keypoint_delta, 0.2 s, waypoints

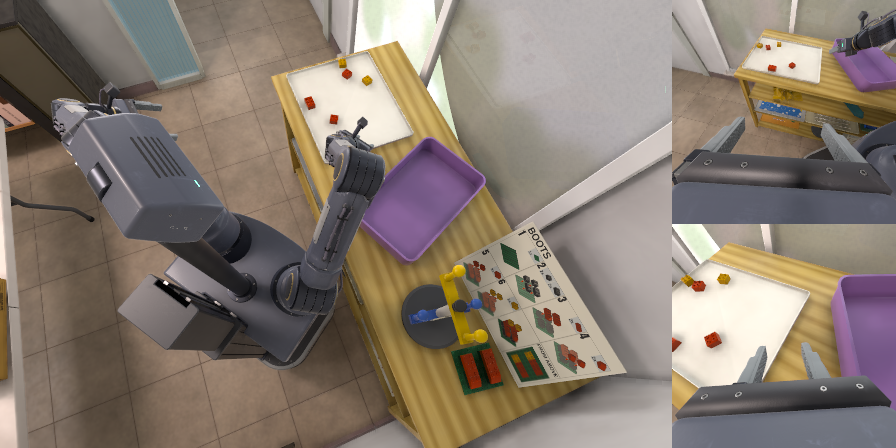R 121 1017 688, 44 70 57, 79 -1 -61, 49. L -476 840 628, 67 62 41, 52 0 -85, 110. Base. Camera 1156, 2 94 35, 100 -2 0

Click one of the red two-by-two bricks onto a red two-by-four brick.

R481529554473489515486489535 L500500500 B500500500
